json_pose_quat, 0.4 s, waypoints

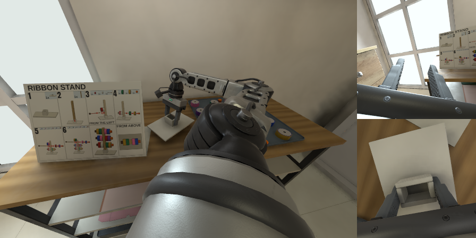R 257 -514 65, 11 23 -97, 90 -43 0, 57. L 375 247 242, 76 -64 14, -52 -72 -45, 46. Base. Head -71 37. Camera 69 -84 422, 26 -76 -60, -94 -33 0
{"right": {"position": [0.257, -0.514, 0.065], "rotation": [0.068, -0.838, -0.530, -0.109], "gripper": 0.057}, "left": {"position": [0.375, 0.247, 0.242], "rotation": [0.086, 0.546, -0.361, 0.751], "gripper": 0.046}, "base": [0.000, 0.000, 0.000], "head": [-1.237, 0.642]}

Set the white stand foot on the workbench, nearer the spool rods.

{"right": {"position": [0.196, -0.455, 0.069], "rotation": [0.080, -0.782, -0.610, -0.102], "gripper": 0.046}, "left": {"position": [0.374, 0.249, 0.242], "rotation": [0.086, 0.546, -0.360, 0.751]}}
